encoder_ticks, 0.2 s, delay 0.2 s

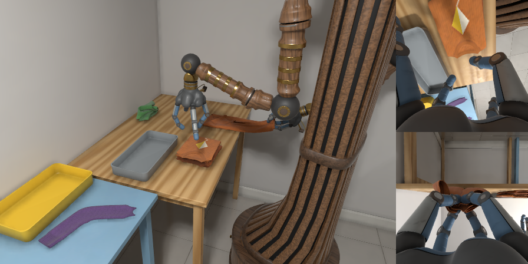R joints -20 -54 3 103 -12 11 -32, 273 -200 856, 82 29 -50, 10 79 61, 9, tips 0 -15 176, 12 -3 175, -2 13 175, -12 1 174. L joints 30 -11 -11 124 -2 -114 30, 418 343 994, 0 0 -100, -65 -76 0, 54, tips 0 37 179, 146 0 157, 0 -37 178, -142 0 161. Torso joints 619. Base. Camera -337 1236 1580, 55 -69 -47, -78 -63 2
1821,1438,2082,3221,1908,2168,1688,9,0,-15,176,12,-3,175,-2,13,175,-12,1,174,2385,1925,1922,3460,2022,754,2391,54,0,37,179,146,0,157,0,-37,178,-142,0,161,619,0,0,2048

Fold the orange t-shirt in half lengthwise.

1811,1400,2081,3266,1910,2131,1695,0,0,-9,173,2,0,169,0,3,170,-3,0,169,2385,1925,1922,3460,2022,754,2391,55,0,38,178,146,0,158,0,-37,179,-147,0,157,619,0,0,2048
